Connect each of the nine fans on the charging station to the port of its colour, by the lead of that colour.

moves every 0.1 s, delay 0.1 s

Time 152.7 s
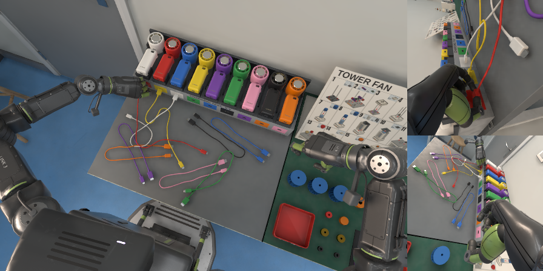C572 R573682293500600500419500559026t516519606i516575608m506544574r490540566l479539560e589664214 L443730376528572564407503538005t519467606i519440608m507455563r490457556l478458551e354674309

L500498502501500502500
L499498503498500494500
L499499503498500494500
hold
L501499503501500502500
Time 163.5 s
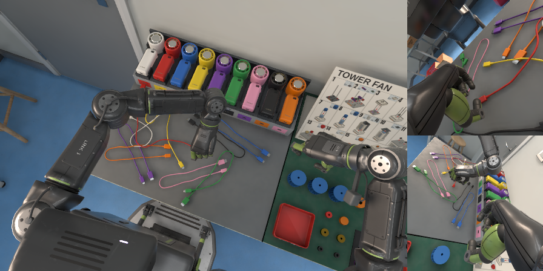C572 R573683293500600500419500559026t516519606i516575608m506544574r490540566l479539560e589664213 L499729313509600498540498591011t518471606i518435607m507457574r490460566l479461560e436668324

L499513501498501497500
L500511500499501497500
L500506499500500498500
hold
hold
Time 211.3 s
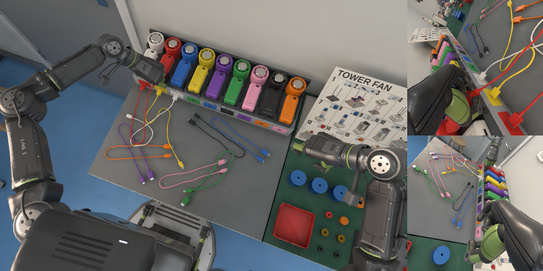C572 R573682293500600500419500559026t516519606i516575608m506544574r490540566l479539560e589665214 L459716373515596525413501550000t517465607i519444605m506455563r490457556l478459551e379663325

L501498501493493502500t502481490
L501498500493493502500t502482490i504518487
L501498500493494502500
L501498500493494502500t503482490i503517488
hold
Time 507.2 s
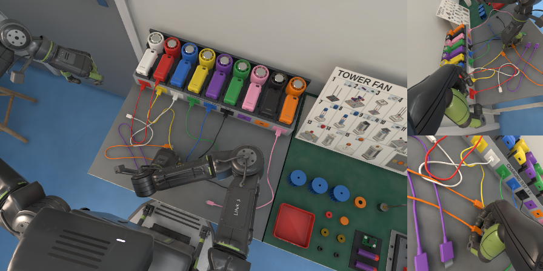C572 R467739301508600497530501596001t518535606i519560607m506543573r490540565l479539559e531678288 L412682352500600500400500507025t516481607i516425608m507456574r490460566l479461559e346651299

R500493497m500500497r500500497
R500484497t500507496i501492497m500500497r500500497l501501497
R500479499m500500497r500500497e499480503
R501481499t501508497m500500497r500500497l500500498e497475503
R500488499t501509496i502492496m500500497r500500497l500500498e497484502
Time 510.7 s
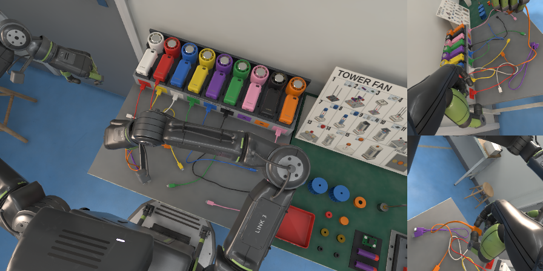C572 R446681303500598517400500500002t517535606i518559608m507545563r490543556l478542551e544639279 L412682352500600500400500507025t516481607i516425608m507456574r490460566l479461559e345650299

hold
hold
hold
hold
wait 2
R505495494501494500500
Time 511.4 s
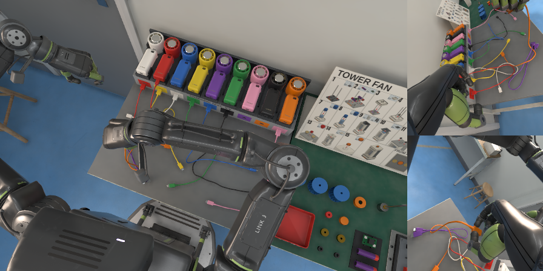C572 R446681303500598517400500501002t517535606i518559608m507545563r490543556l478542551e544639279 L412682352500600500400500508025t516481607i516425608m507456574r490460566l479461559e345650299

R510491489501488500500
R514487486502484500500e509506497
R515485485502482500500e509505497
R515482486502484500500
R514480488502487501500
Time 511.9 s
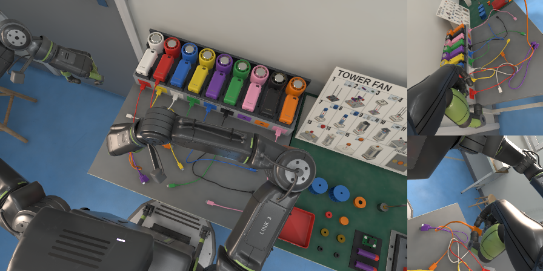C572 R451675297495598520403500475002t517535606i518559608m507545563r490543556l478542551e549642278 L412682352500600500400500508025t516481607i516425608m507456574r490460566l479461559e345650299

R512479491502490501500
R511478493502494500500
R511476494502496500500
R511476495501496501500
R509479495501497501500
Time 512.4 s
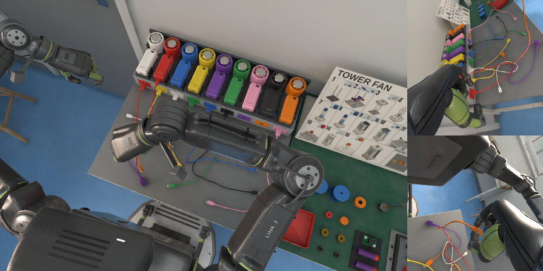C572 R458663293490597523408500461002t517535606i518559608m507545563r490543556l478542551e552641275 L412682352500600500400500508025t516481607i516425608m507456574r490460566l479461559e345650299

R508482496501498500500e502491495
R505489497501499500500
hold
Rt501511495i502488493
hold
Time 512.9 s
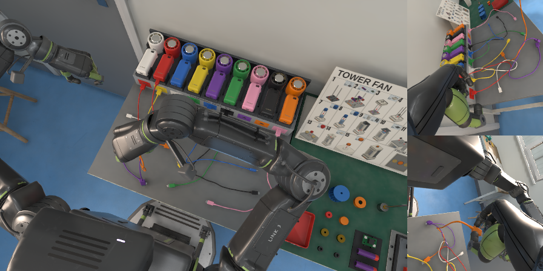C572 R460657292489597524409500459002t517535606i518559608m507545563r490543556l478542551e553639274 L412682352500600500400500507025t516481607i516425608m507456574r490460566l479461559e345650299

R500499500
R495498508501503500500
R490498517502506500500
R488497521502507501500
R487497522502508501500
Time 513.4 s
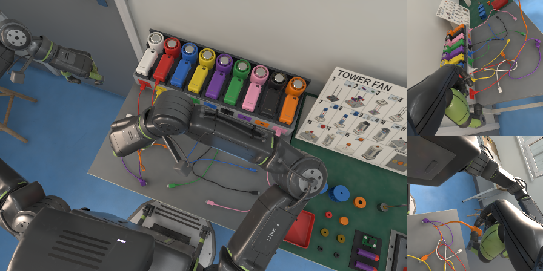C572 R457657298490596526407500464002t517535606i518559608m507545563r490543556l478542551e549637276 L412682352500600500400500508025t516481607i516425608m507456574r490460566l479461559e345650299

R487496523503509501500
R487495523504509501500
R488493523505510501500e487488501
R489491523506512501500e488485499
R490490522506513501500e487486499
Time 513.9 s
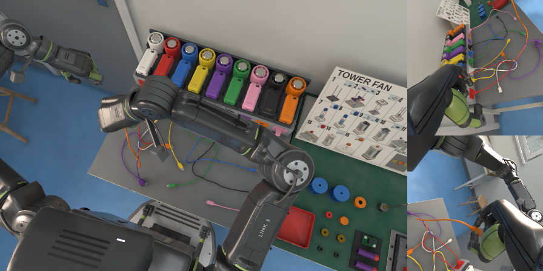C572 R450655312494594533402500481002t517535606i518559608m507545563r490543556l478542551e541632277 L412682352500600500400500507025t516481607i516425608m507456574r490460566l479461559e345650299

R490488521506512501500e487486498
R491484519506511501500
R493479515506511501500
R495475509505509500500
R496472505504506500500
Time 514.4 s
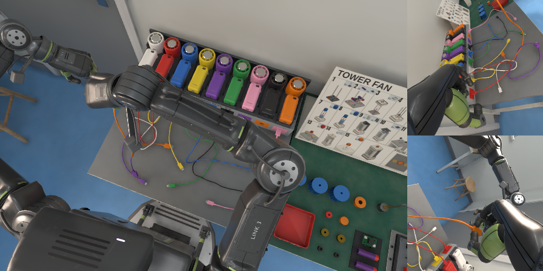C572 R445646323501590543400500503002t517535606i518559608m507545563r490543556l478542551e534623276 L412682352500600500400500507025t516481607i516425608m507456574r490460566l479461559e345650299

R497471503504505500500
R498471503504505500500
R498473503504505500500e487484492
R498478502503504500500e488486493
R499487500
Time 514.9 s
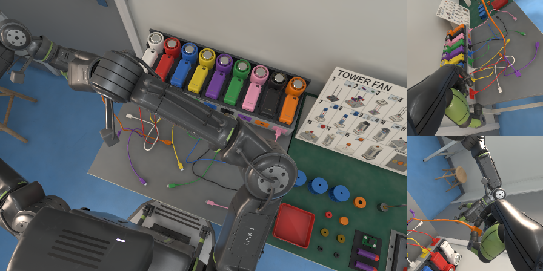C572 R443631326506587549401500513002t517535606i518559608m507545563r490543556l478542551e527615272 L412682352500600500400500508025t516481607i516425608m507456574r490460566l479461559e345650299

R500495499501501500500
hold
hold
hold
hold
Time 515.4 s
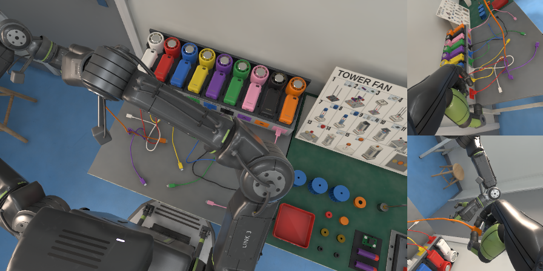C572 R443630327507586550401500515002t517535606i518559608m507545563r490543556l478542551e527615272 L412682352500600500400500508025t516481607i516425608m507456574r490460566l479461559e345650299

hold
R499491497
R497483495501500500500
R496480494502500500500
R495480493502500500500
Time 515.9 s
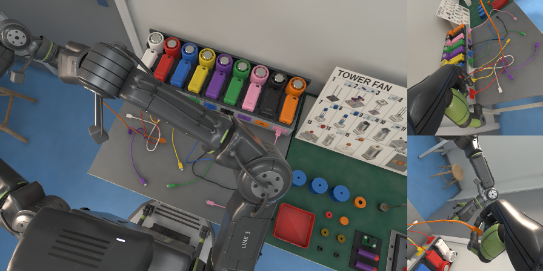C572 R442625326507586551401500515002t517535606i518559608m507545563r490543556l478542551e524612270 L412682352500600500400500508025t516481607i516425608m507456574r490460566l479461559e345650299

R496480490e490487490
R498481488501500499500e492484485
R499482486e494487487
R499484485e495488487
R500484486e496488486
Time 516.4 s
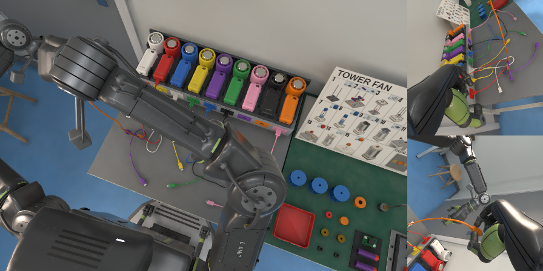C572 R440615321508585552401500515002t517535606i518559608m507545563r490543556l478542551e521605264 L412682352500600500400500507025t516481607i516425608m507456574r490460566l479461559e345650299

R502483486500499501500e497490488
R505482487
R508482489500499500500
R509482491
R510482492500498500500
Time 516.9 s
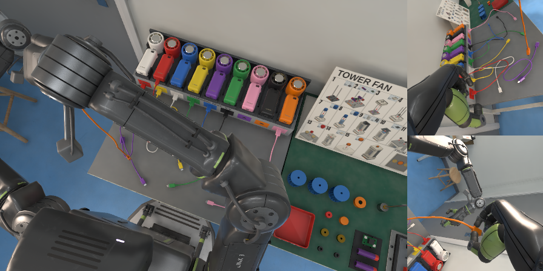C572 R442606315507585552401500513002t517535606i518559608m507545563r490543556l478542551e521601259 L412682352500600500400500507025t516481607i516425608m507456574r490460566l479461559e346650299

R510484493
R509485494500499500500
R506491495
hold
hold
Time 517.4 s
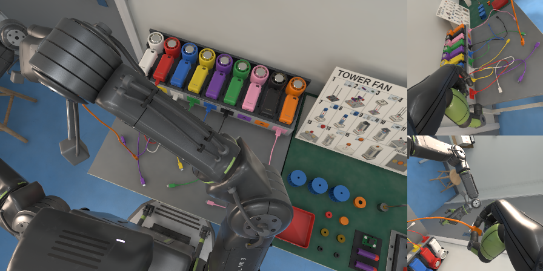C572 R446599312506585552401500511002t517535606i518559608m507545563r490543556l478542551e521601258 L412682352500600500400500508025t516481607i516425608m507456574r490460566l479461559e346650299

hold
hold
hold
hold
hold
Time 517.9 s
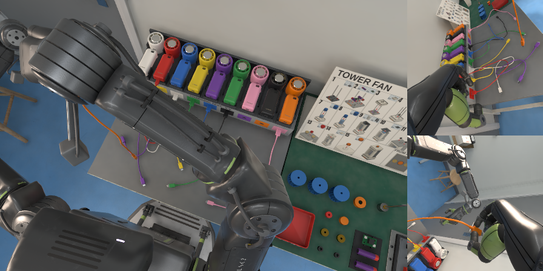C572 R446599312506585552401500511002t517535606i518559608m507545563r490543556l478542551e521600258 L412682352500600500400500507025t516481607i516425608m507456574r490460566l479461559e346650299

hold
hold
R513498495501501500500
R526498491501503500500e522498491
R536498488500505500500e529499487
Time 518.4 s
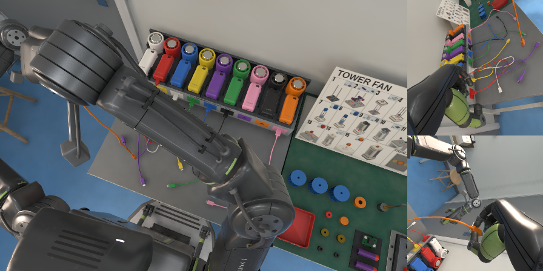C572 R449599312507585553401500513002t517535606i518559608m507545563r490543556l478542551e526600256 L412682352500600500400500507025t516481607i516425608m507456574r490460566l479461559e346650299

R541499486500506500500e531501486
R543499486500506500500e532503485
R543499486499506500500e530504484
R542499486499507500500e528505483
R542499486500507500500e527506483
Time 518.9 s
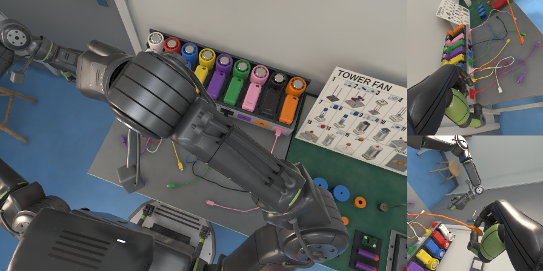C572 R472599305512585552403500524002t517535606i518559608m507545563r490543556l478542551e544602247 L412682352500600500400500508025t516481607i516425608m507456574r490460566l479461559e345650299

R543500486500507500500e527507482
R543501485500507500500e526508481
R542501485500508500500e524508481
R542502485499508500500e522509481
R542502485499508500500e520510481
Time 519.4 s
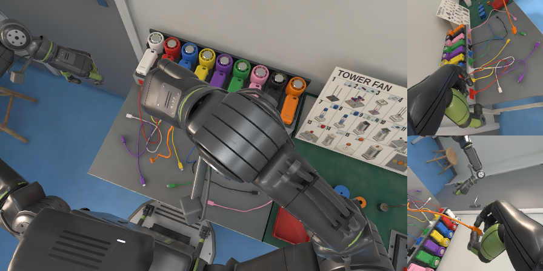C572 R495600298519585550407499537002t517535606i518559608m507545563r490543556l478542551e559607236 L412682352500600500400500508025t516481607i516425608m507456574r490460566l479461559e345650299

R542502485500508499500e519511480
R542501485500508499500e518511481
R540501486500508500500e516511482
R535501488500507500500e513510485
R527501491500505500500e509508489
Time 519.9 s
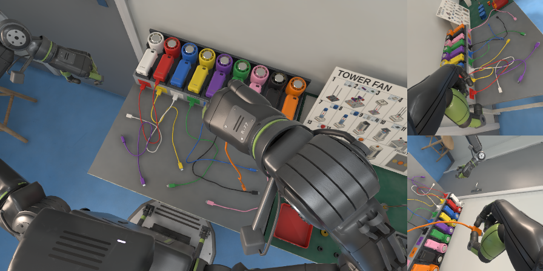C572 R518601291526585546414499551002t517535606i518559608m507545563r490543556l478542551e568614226 L412682352500600500400500507025t516481607i516425608m507456574r490460566l479461559e345651299

R514500495
hold
hold
hold
hold
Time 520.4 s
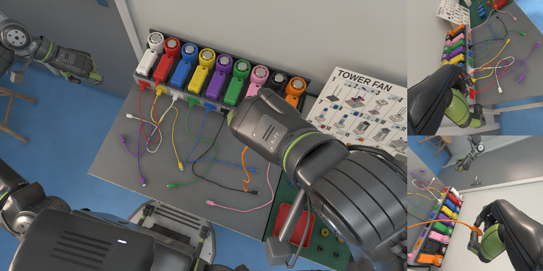C572 R523602289528585545415499553002t517535606i518559608m507545563r490543556l478542551e570615225 L412682352500600500400500507025t516481607i516425608m507456574r490460566l479461559e345651299

R501499498
hold
R501499498
hold
hold
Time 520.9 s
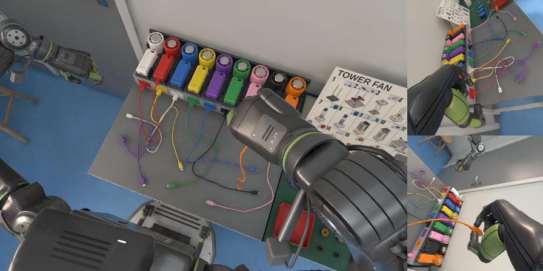C572 R523602289528585545415499553002t517535606i518559608m507545563r490543556l478542551e570615225 L412682352500600500400500508025t516481607i516425608m507456574r490460566l479461559e345651299

hold
hold
hold
hold
hold
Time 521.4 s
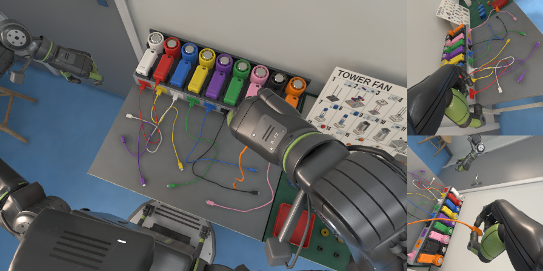C572 R523601289528585545415499553002t517535606i518559608m507545563r490543556l478542551e570615225 L412682352500600500400500508025t516481607i516425608m507456574r490460566l479461559e345651299

hold
hold
hold
hold
hold
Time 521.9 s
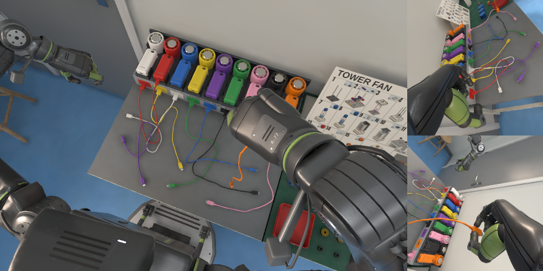C572 R523602289528585545415499553002t517535606i518559608m507545563r490543556l478542551e570615225 L412682352500600500400500507025t516481607i516425608m507456574r490460566l479461559e345651299

hold
hold
hold
hold
hold
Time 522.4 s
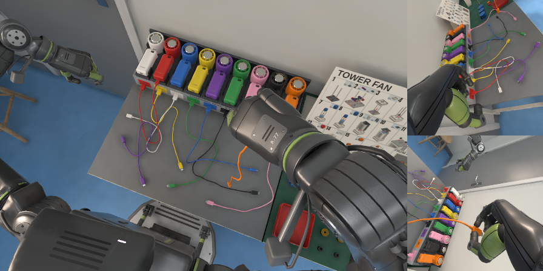C572 R523602289528585545415499553002t517535606i518559608m507545563r490543556l478542551e570615225 L412682352500600500400500507025t516481607i516425608m507456574r490460566l479461559e345651299

hold
hold
hold
hold
hold
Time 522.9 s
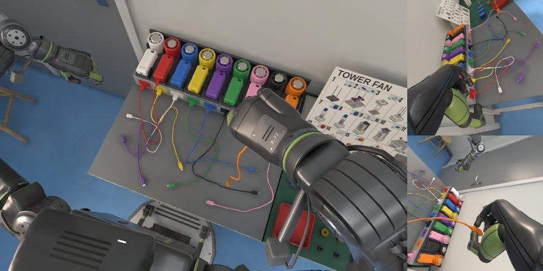C572 R523602289528585545415499553002t517535606i518559608m507545563r490543556l478542551e570615225 L412682352500600500400500507025t516481607i516425608m507456574r490460566l479461559e345651299

hold
hold
hold
hold
hold
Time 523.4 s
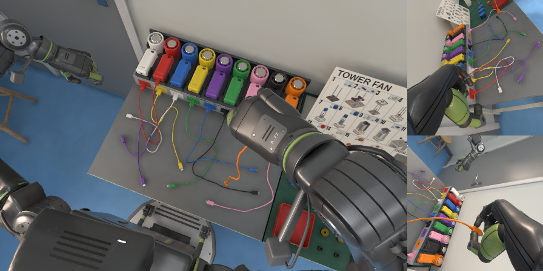C572 R523602289528585545415499553002t517535606i518559608m507545563r490543556l478542551e570615225 L412682352500600500400500507025t516481607i516425608m507456574r490460566l479461559e345651299

hold
hold
hold
hold
hold
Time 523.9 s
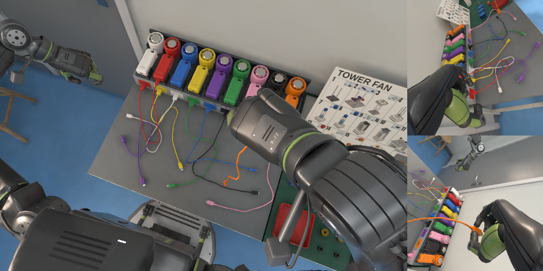C572 R523602289528585545415499553002t517535606i518559608m507545563r490543556l478542551e570615225 L412682352500600500400500507025t516481607i516425608m507456574r490460566l479461559e345651299

hold
hold
hold
hold
hold
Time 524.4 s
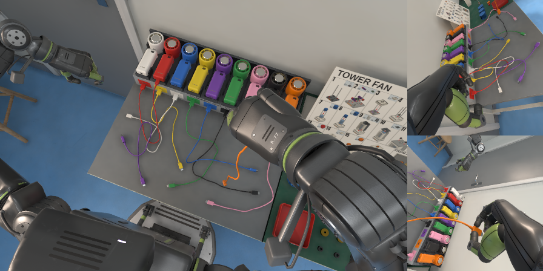C572 R523602289528585545415499553002t517535606i518559608m507545563r490543556l478542551e570615225 L412682352500600500400500507025t516481607i516425608m507456574r490460566l479461559e345651299

hold
L507503493501507500500
L514507486501516500500i500501499
L520510480501522499500t501496499i501504499m500500499r500500499
Rt502511495 L524512477501526499500t500497500i500503500m499500500r500501500e510498511
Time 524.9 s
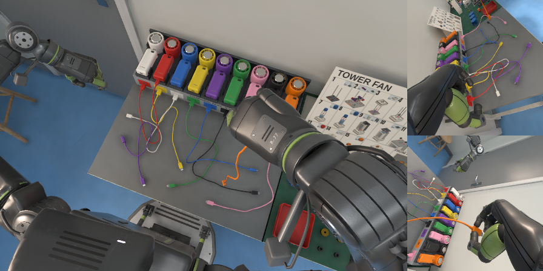C572 R523601289528585545415499553002t517535606i518559608m507545563r490543556l478542551e570615225 L417685347501600501404501528024t516480607i516426607m507456574r490460566l479461559e347651301

L525514476501528499500t501494498i501506498m500500499r500500499l500500499e514495514
L525514475501529499500t500498500i500501500m500500501r500500501l500500501e516496515
L525514475501529498500t500497499i501505499m500500499r500500499l500500499e518497516
L525514475500529498500t500500501i500500501m500500501r500500501l500500501
L525514475501528499500t500497499i500504499m500500499r500500499l500500499
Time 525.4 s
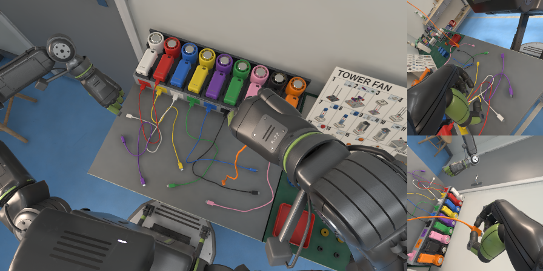C572 R523602289528585545415499553002t518535607i518558608m507545563r490543556l478542551e570615225 L431694334504600501433502574016t517475606i517432607m506456573r490460566l479461559e357649310

L525514475501528499500t501500501i500500501m500500501r500500501l500500501
L525513475501529499500t500498500i500503500m500500499r500500499l501500500
L525514475501529499500t500501501i500499501m500500501r500500501e532498519
L525514475501528499500t500497499i500503499m500500499r500500499e534499518
L525514476501528499500t500501500i500500501m500500501r500500501e536501517
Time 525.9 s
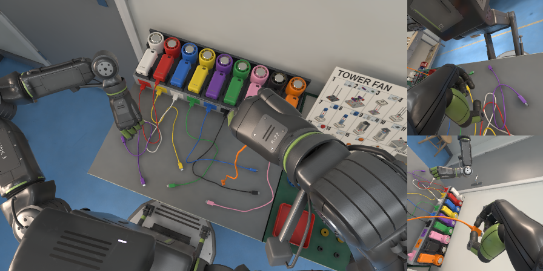C572 R523602289528585545415499553002t518535607i518558608m507545563r490543556l478542551e570615225 L445702320506600500482501598013t517474606i517433607m506457574r490460566l479461559e373649320

L525515477500528498500t500497499i500503499m500500499r500500499e539502516
L525515479500528498500t500500501i500499500m500500501r500500501
L524517481501529499500t500497499i500503499m500500499r500500499
L524518482501529499500t500501501i500499501m500500501r500500501
L525519484501528499500t500498499i500503499m500499500r500500499e547508507
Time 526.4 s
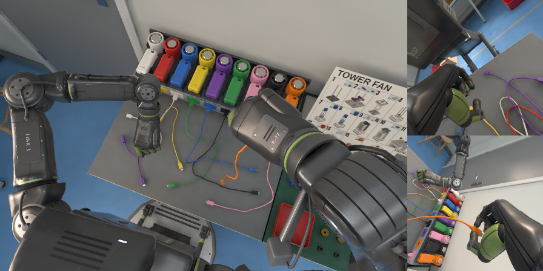C572 R524602289528585545415499553002t518535607i518558608m507545563r490543556l478542551e570615224 L459711309508600497537500593010t517471606i518435607m506457573r490460566l479461559e396652328

L525520487501528500500t500500501i500499501m500500501r500500501e549505503
L524521488501528500500
L524521489500528499500
L524522490500528499500
L523521490501527499500e543510492
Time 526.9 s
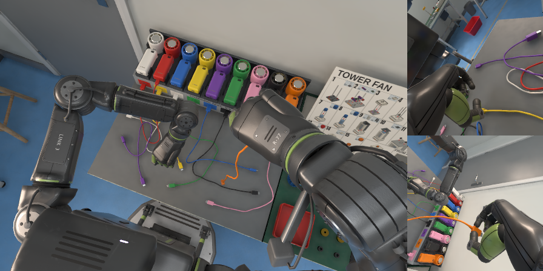C572 R524602289528585545415499553002t518535607i518558608m507545563r490543556l478542551e569615225 L474724303506600493580499560010t517471607i518434608m506457574r490460567l479461559e422658328

L518517492501522500500e533507492
L512511494501515500500e524506493
L505505497501507499500e512501496
L500501499500502499500e503501499
hold
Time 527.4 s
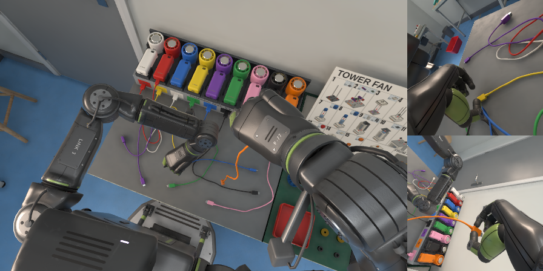C572 R524602289528585545415499553002t518535607i518558608m507545563r490543556l478542551e570615225 L480729300505600493592498539010t517471607i518434608m506457574r490460567l479461559e433660325

hold
L499504500501500498500
L499510500501500495500
L498511501501500494500
L498509501501500495500
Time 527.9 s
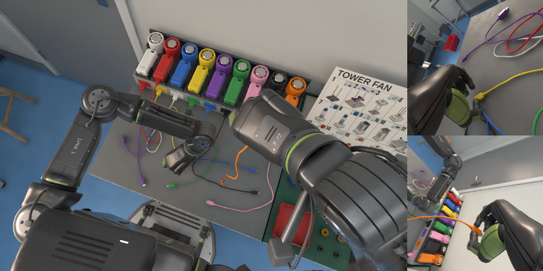C572 R524602289528585545415499553002t518535607i518558608m507545563r490543556l478542551e570615225 L480733301510599494592493539010t517471607i518434608m506457574r490460567l479461559e431662326

L499505500
L499501500
hold
Lt501501500
L499500499t501501499
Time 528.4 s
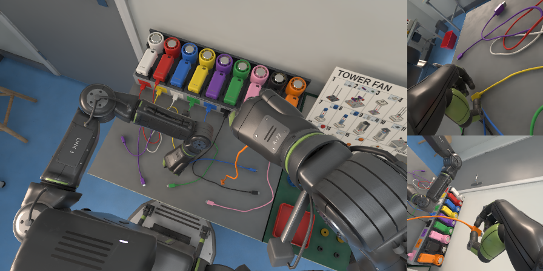C572 R524602289528585545415499553002t518535607i518558608m507545563r490543556l478542551e570615225 L480734301512599494592491538011t517471607i518434608m506457574r490460567l479461559e430663326

L500505499499500499500
L501510499499500498500
L501511499t499501500
L501509498
L500505498t499500501
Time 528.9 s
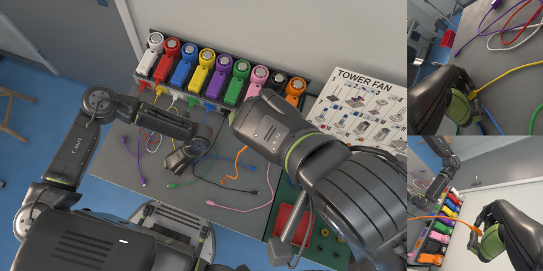C572 R524602289528585545415499553002t518535607i518558608m507545563r490543556l478542551e570615225 L480738301514599493592490539011t518472606i518435606m506457574r490460567l479461559e430666326

Lt500496500i500504501
Li500503502
Lt500495500i500503502
Li500503502
hold
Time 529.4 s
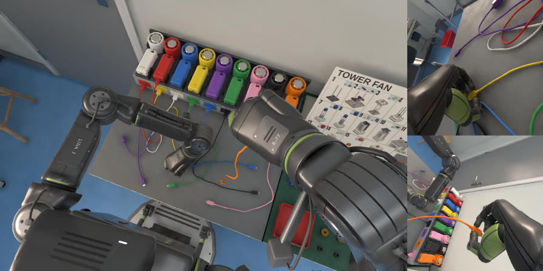C572 R524602288528585545415499553002t518535607i518558608m507545563r490543556l478542551e570615225 L480738300513599493592490539005t517468606i518438606m506457574r490460567l479461559e430666326

Lt500501500i500503502
Lt500503500i500503502
Li500503501
Li500503501
R499499500 Li500503501
hold
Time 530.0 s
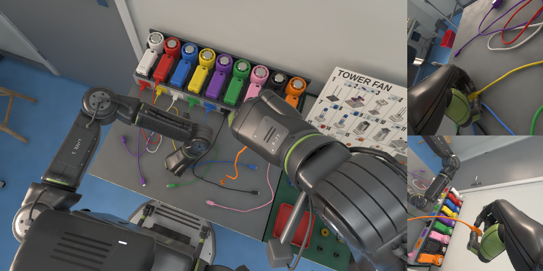C572 R524602288528585545415499553002t518535607i518558608m507545563r490543556l478542551e570615225 L480739300513599493592490539005t517469606i519442606m506457574r490460567l479461559e430666326

Li500498501
Lt500496499i500501500m500500499r500500499
Lt501493498i501504499m500500497r500500497l500500498
Lt501491496i501507498l500500497
Lt501492496i501508498m500500497r500500497
